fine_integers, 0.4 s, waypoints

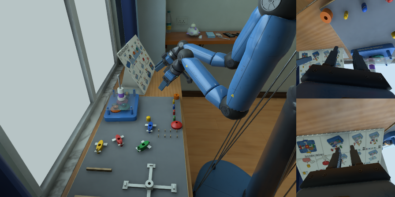R 647 -237 968, 68 33 -66, -44 90 0, 30. L 493 -6 987, 52 -8 -85, 16 99 1, 47. Base. Camera 132 819 1502, 41 -73 -55, -88 -47 -4
64674,-23669,96794,-5256,22396,2361,2961,49272,-580,98694,2078,25836,-506,4654,0,0,0

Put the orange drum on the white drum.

64685,-23671,96780,-5256,22395,2363,2961,43777,-7116,94128,5124,25757,-1392,4654,-3,-18,-2
